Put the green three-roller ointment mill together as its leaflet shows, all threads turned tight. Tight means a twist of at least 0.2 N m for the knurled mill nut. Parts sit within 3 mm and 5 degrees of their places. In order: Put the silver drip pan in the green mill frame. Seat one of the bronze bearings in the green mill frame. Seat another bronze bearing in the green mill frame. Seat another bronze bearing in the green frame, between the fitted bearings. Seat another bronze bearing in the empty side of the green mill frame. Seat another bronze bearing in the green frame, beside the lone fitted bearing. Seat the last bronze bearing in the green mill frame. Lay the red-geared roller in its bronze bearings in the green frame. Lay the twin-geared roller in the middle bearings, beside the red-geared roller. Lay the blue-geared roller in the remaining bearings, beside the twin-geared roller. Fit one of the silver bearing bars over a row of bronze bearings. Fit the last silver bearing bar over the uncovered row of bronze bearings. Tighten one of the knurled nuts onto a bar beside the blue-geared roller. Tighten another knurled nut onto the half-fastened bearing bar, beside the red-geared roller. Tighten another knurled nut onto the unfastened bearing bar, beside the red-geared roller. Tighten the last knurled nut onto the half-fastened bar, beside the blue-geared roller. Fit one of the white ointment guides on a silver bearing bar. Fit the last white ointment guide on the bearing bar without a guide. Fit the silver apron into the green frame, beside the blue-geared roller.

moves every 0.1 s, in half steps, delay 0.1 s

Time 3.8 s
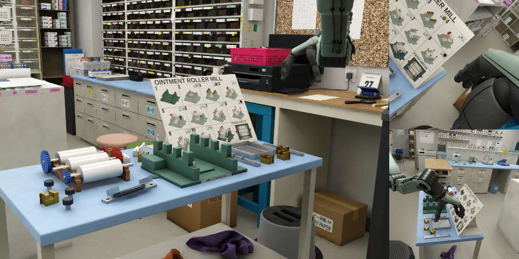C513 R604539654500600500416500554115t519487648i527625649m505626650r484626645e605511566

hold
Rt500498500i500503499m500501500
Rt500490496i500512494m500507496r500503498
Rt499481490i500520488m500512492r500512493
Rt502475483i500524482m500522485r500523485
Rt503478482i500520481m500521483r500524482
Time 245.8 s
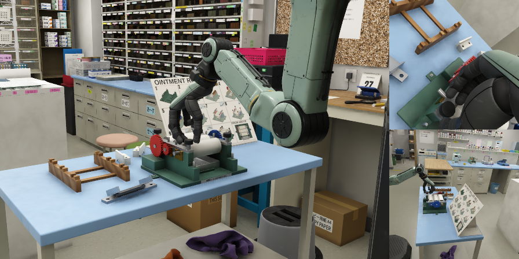C513 R497574541514598488423518561033t519530649i531582650m508583650r487549580e558546467

hold
hold
R499502496502480501500t500503500i500498500m500498500
R498504493503460503500t500506500i500496500m500495500
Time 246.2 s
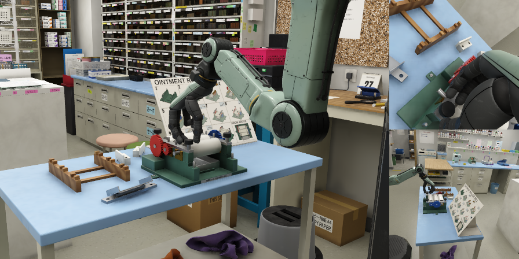C513 R497574541514598489421518559033t519530649i531582650m508583650r487549580e558546467

R500506494501462502500i500496500
R499504496501472502500t500505500i500495500m500495500
Rt500505500i500495500m500495500
R500500500500500500500t500499500i500495500m500495500
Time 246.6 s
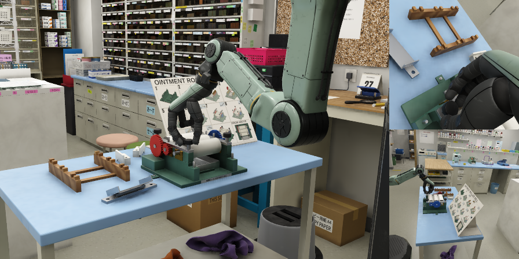C513 R497575540515599494409516538023t519535649i531577650m508577650r487549580e558546467

R500500500500510500500i500495500m500495500
R500502500500520500500t500499499i500499500m500495500
R500502500500540500500t501509498i499497499m500498499
R502500501500560500500t503524493i498492497m499492496r500500497
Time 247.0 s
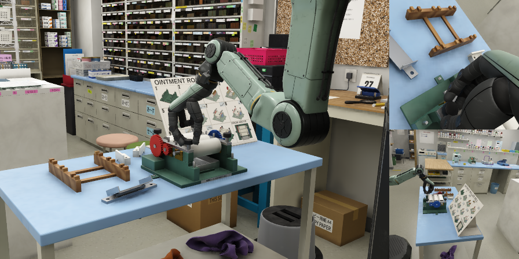C513 R497575540514599492414516549020t519534649i531574650m508572650r487549580e559546465

R502500501500570500500t505536487i498485495m499487493r500500496
R500500500500572500500t507538485i497483494m499484492
R499500502502570501500t509537485i497483493m499483492r500500497
R501500502502572501500t512536485r500500497
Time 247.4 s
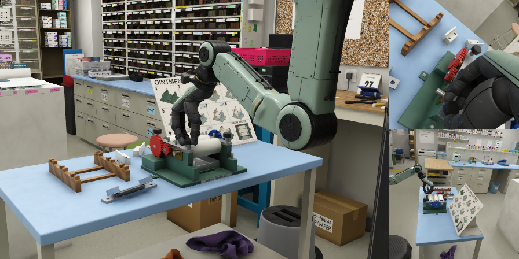C513 R497575540508599486450516585014t513539648i531571649m508573649r487549576e561546461

R503500503500572500500t514537485i497485494r500500497
R503498503499572498500t517536485m500482491r500500497
R501498502499568498500r500501497
R501500502501550498500
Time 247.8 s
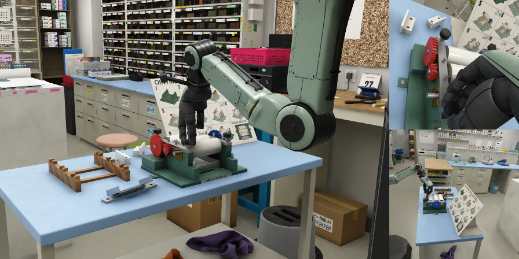C513 R497575540499599484501516599011t509540647i532570649m507572649r487549572e558546464

R500498500500528500500t521535485i496485494r500501497
R500498500498512499500
Rt524535485m499481491r500501497
hold
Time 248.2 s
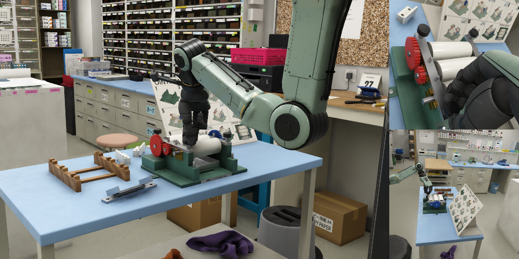C513 R497575540497599485519515597011t508541647i532569649m508572649r487550569e557546465

Rt525536485r500502499
Rt517527491i497489496m500486494r500501500
Rt507509498i499496499m500495498r500500501
R499500502500500500500t500499500i499500500m500501500
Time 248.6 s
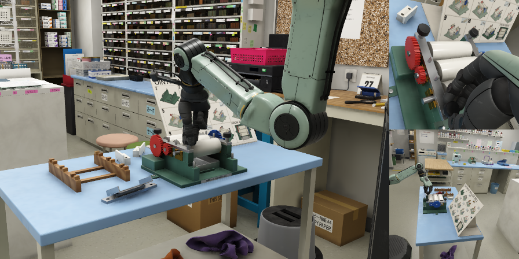C513 R497575540497599485519515597011t508541647i532570649m507572649r487552568e557546465

R500498500500496500500i500501500r500499500
R500498500498494499500t501500500m500501500
Rt501500500i500501500m500501500
Rt501498500i500503500m500503500
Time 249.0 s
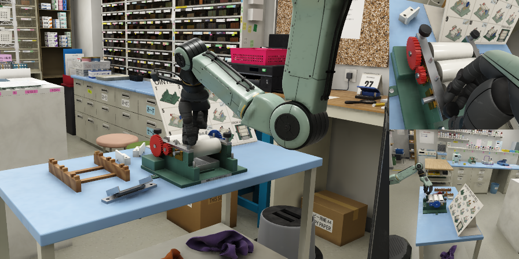C513 R497575540497599485515516598016t507538647i532571649m507574649r487551568e557546465

Rt505493500i500508500m500508500r500499504
Rt510489501i500513500m501511500r500499506
Rt510490501i499511500m501509500r500498508
Rt506495501m501504500r500499507
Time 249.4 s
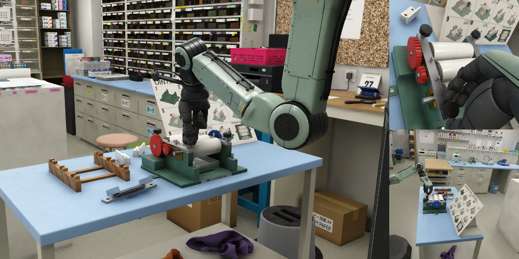C513 R497575540497599484516516598033t514530648i532581649m508583649r487550572e557546465

Rt503499501i499502501r500499505
R502498499r500500503
Rr500500502
hold
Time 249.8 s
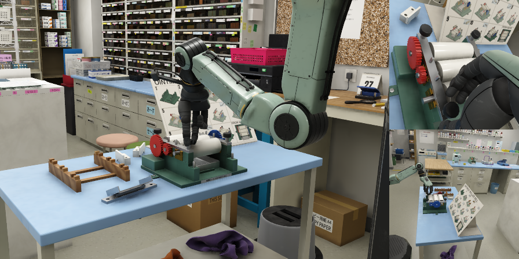C513 R497574540497599484516516598039t519527649i531585650m508585649r487548579e557546465

hold
R500476500
R500456500
R500468500
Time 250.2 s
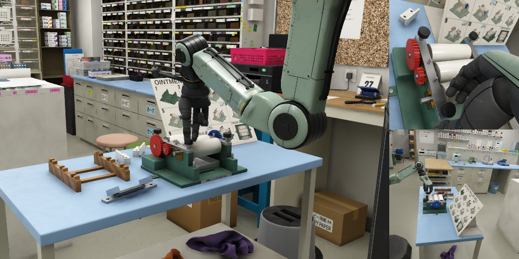C513 R498569540497599485516516598039t519527649i531585650m508585649r487548580e555546466

hold
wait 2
Rt500499500i499502500m500499500
Rt500491501i497512502m499490496
Rt500476502i495526502m498472473
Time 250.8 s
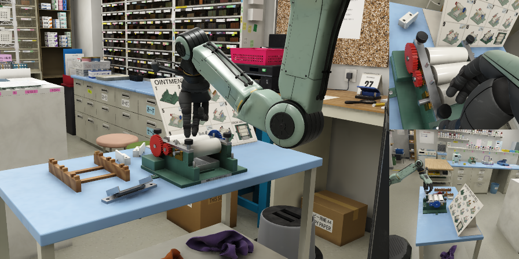C513 R498568540497599484516516597041t519525649i530589651m508583649r487548580e555546466

Rt501468500i493529500m499471455
Rt501470497i494525497m500481453
Rt501481497i494516496m501496470
Ri496508497m501497487
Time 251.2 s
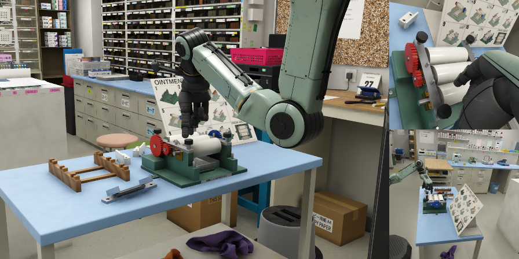C513 R498568540497599484516516597078t520491648i523622650m507554597r487548580e555546466

Rm501498492
Rm500499495
hold
hold
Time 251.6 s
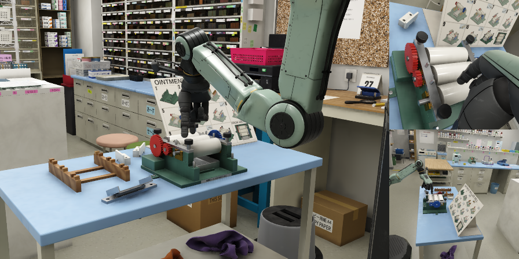C513 R498568540497599484516516597082t520487648i520625648m508553590r487548580e555546466

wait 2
R471484521502494499500t500505501i500494501
R442470545502488499500t500508501i500489502
R419468563504482499500t500511501i500487501
R404474573506474500500t499511500i499488500
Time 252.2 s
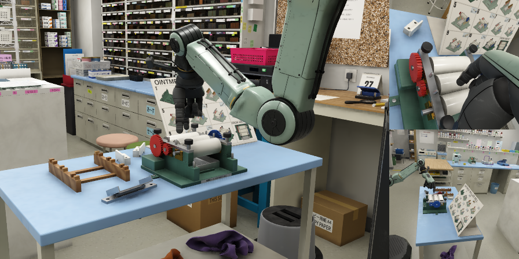C513 R489564546499599486510514599072t520493649i520617650m508553590r487548580e545544475

R399486576508466500500t499511500i499489500
R399498576510462503500t500511500i500495500
R399514576509462505500t500505500i500495500
R401530575511462505500t500504500
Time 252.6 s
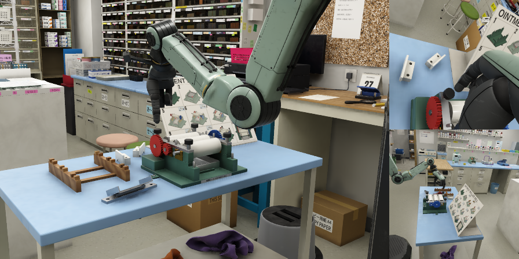C513 R467562564502600491484509598053t519507649i519605650m508553590r487548580e531537489

R411548569511464505500t500504500i500493500m500500499r500500499
R422562560509468505500t500500499i500499500m501500500r500500501
R438580545509472506500t500501500i500501500r500500501
R456594532507478506500m500500501r500500501
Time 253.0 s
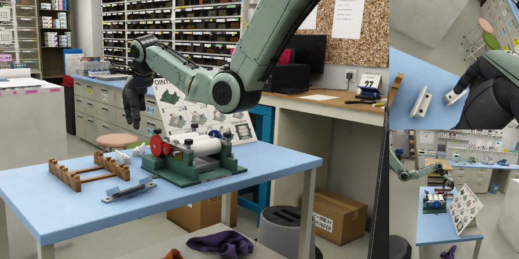C513 R449572577503600496461504592047t520510649i520600650m508553589r487548579e525533496

R479584515505486505500
R495556505
R502532499
R502512499
